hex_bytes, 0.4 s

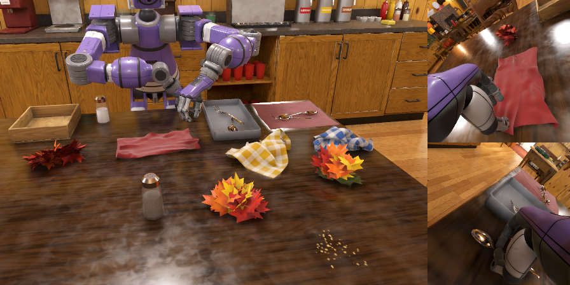R -106 509 1292, 1 100 0, 96 -1 28, 0, tips 18 37 106, 20 52 109, 6 44 64, -10 42 58. L -80 418 1064, -4 100 -4, 77 6 64, 30, tips 15 -24 124, 21 -70 126, 4 -70 125, -13 -71 121. Base. Camera 1258, 0 44 90, 100 0 0

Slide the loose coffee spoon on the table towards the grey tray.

800800800800800800F2C7FF7AA8077F98707FF8007F98287FF80481B800800800800800800AE2800800800800800800800800800800800800800800800
